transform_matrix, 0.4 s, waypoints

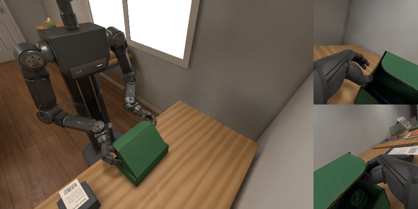R 517 -133 909, 84 36 -40, 44 -89 11, 0, tips 12 33 104, 21 46 105, 6 44 105, -8 36 47, -18 35 42. L 473 110 917, 79 -44 -43, -54 -83 -15, 26, tips 12 -20 105, 21 -60 105, 5 -58 106, -9 -35 49, -19 -34 45. Base. Camera 876 -274 1563, -52 55 -65, 72 70 3
right matrix: 0.314 0.437 0.843 0.517 0.266 -0.893 0.364 -0.133 0.912 0.110 -0.396 0.909; gripper: 0.000; thumb: 0.012 0.033 0.104; index: 0.021 0.046 0.105; middle: 0.006 0.044 0.105; ring: -0.008 0.036 0.047; little: -0.018 0.035 0.042
left matrix: 0.294 -0.544 0.786 0.473 -0.352 -0.826 -0.440 0.110 0.888 -0.147 -0.435 0.917; gripper: 0.026; thumb: 0.012 -0.020 0.105; index: 0.021 -0.060 0.105; middle: 0.005 -0.058 0.106; ring: -0.009 -0.035 0.049; little: -0.019 -0.034 0.045
base: 0.000 0.000 0.000

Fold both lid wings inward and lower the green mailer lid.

right matrix: 0.316 0.441 0.840 0.518 0.269 -0.891 0.367 -0.132 0.910 0.110 -0.400 0.908; thumb: 0.015 0.048 0.098; index: 0.017 0.033 0.099; middle: 0.005 0.037 0.102; ring: -0.009 0.035 0.047
left matrix: 0.233 -0.718 0.656 0.468 -0.642 -0.620 -0.451 0.136 0.731 -0.316 -0.605 0.962; gripper: 0.041; thumb: 0.013 -0.012 0.105; index: 0.020 -0.066 0.104; middle: 0.005 -0.065 0.105; ring: -0.008 -0.034 0.054; little: -0.018 -0.033 0.047
